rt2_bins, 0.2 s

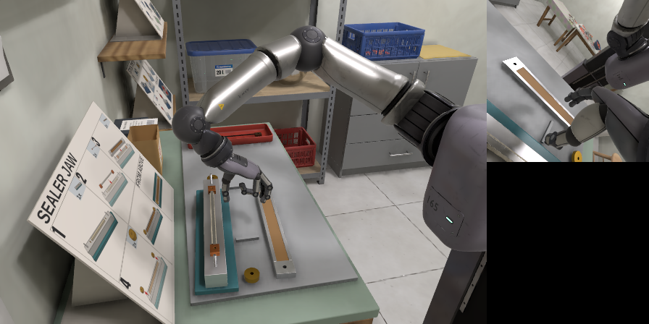R 432 -185 103, 0 0 -100, -100 10 0, 63, tips 13 2 104, 20 77 105, 5 77 105, -8 34 55. Base. Camera 525 413 544, -13 -85 -51, -99 16 -1

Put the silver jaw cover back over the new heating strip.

0 102 126 111 128 128 133 85 128 127 127 128 127 128 128 126 128 128 128 129 128 128 128
